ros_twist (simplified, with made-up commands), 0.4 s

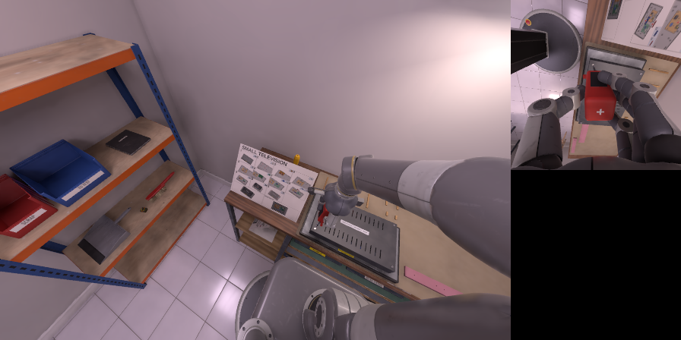R 382 73 1123, 8 -3 -100, 99 15 8, 35, tips 0 -27 175, 30 12 177, 0 31 178, -30 4 178. Base. Head 28 52. Camera 7 192 1742, 54 29 -79, 47 -88 0

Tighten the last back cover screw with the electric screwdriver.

twist: {linear: {x: -0.001, y: -0.001, z: -0.024}, angular: {x: 0.00, y: 0.00, z: 0.00}}
gripper: {position: 0.020}
thumb: {thumb_x: 0.000, thumb_y: 0.000, thumb_z: 0.000}
index: {index_x: 0.000, index_y: 0.000, index_z: 0.000}
middle: {middle_x: 0.000, middle_y: 0.000, middle_z: 0.000}
ring: {ring_x: 0.000, ring_y: 0.000, ring_z: 0.000}
cmd_vel: {linear: {x: 0.000, y: 0.000}, angular: {z: 0.000}}
head: {pan: 0.00, tilt: 0.00}
